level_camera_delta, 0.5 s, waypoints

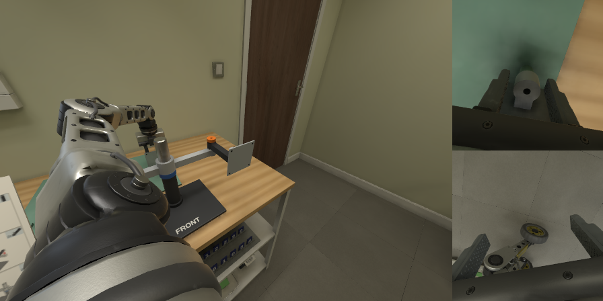R 336 507 -465, 0 100 0, -42 0 -91, 110. L -342 380 624, -6 99 9, 84 1 54, 48. Base. Head 55 30. Camera 1224, 0 50 87, 100 0 0

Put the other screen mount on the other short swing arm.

L500477500500500500452 B500500500
